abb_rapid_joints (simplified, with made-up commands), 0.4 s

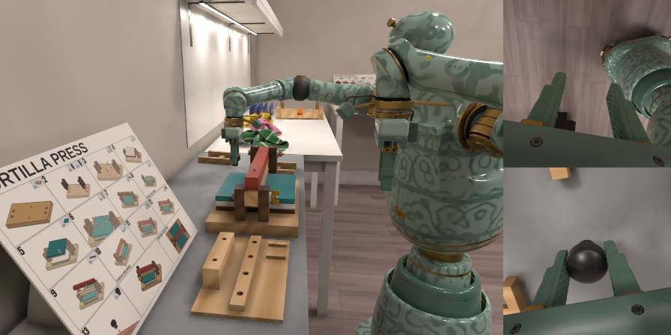R joints 116 47 -108 77 -110 99 15, 601 -340 58, 1 0 -100, 29 96 0, 36. L joints 138 67 -102 127 156 -123 -103, 390 289 177, -1 0 -100, -42 -91 0, 44. Torso joints 226. Base. Camera 752 884 397, -16 -94 -29, -99 17 -1
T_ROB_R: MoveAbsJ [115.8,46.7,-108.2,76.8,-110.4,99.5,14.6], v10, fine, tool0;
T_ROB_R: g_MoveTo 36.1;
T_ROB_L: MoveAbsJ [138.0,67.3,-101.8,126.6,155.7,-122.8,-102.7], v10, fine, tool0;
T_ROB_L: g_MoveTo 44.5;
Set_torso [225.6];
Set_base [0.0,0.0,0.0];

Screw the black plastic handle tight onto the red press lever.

T_ROB_R: MoveAbsJ [120.9,45.8,-108.9,75.4,-110.2,105.4,10.9], v150, fine, tool0;
T_ROB_R: g_MoveTo 26.4;
Set_base [0.2,0.1,0.0];
